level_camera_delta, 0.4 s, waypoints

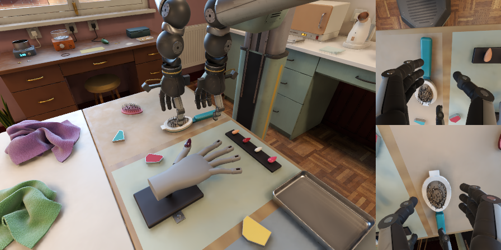R -58 394 587, -2 100 2, -40 -2 91, 86, tips 0 -53 145, 23 51 147, 0 51 147, -23 51 147. L 67 391 600, -5 100 8, 43 9 -90, 60, tips 0 40 145, 23 -38 147, 0 -38 147, -23 -38 147. Base. Camera 1252, -2 61 79, 100 3 0

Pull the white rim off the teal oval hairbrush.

R501535497501496500499t500500500i500500500m500500500r500500500 L498512499500499500501t500499500i500500500m500500500r500500500 B500500500
